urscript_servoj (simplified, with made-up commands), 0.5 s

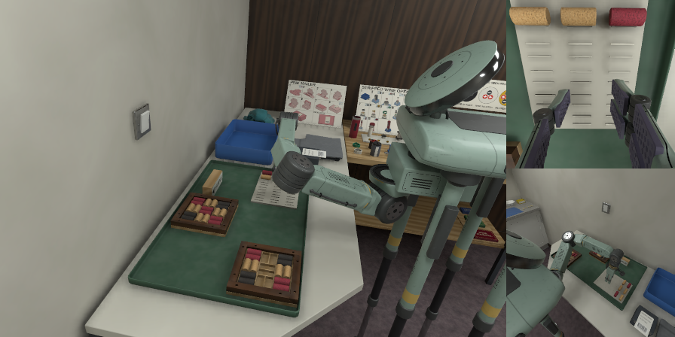R joints -31 111 77 116 65 92 3, 576 -211 81, -1 1 -100, -100 0 1, 50. Torso joints 547. Base. Camera 515 989 741, 13 -88 -46, -98 -18 6
servoj([-0.5490, 1.9350, 1.3442, 2.0238, 1.1399, 1.6118, 0.0509])
rq_move(148)
set_torso([0.547])
set_base([0.000, 0.000, 0.0000])

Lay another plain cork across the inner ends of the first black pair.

servoj([-0.2686, 1.8963, 1.4109, 1.8155, 1.2159, 1.6381, -0.0103])
